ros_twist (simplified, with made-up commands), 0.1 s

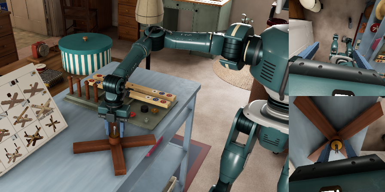R 469 -488 916, 0 0 -100, -36 93 0, 44. L 315 157 1264, 0 0 -100, 0 -100 0, 110. Base. Camera 1158 112 1604, -72 -49 -50, -57 82 2

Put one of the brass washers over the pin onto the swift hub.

right_twist: {linear: {x: -0.007, y: -0.001, z: 0.060}, angular: {x: 0.00, y: 0.00, z: 0.00}}
right_gripper: {position: 0.045}
left_twist: {linear: {x: 0.000, y: 0.000, z: 0.000}, angular: {x: 0.00, y: 0.00, z: 0.00}}
left_gripper: {position: 0.110}
cmd_vel: {linear: {x: 0.000, y: 0.000}, angular: {z: 0.00}}
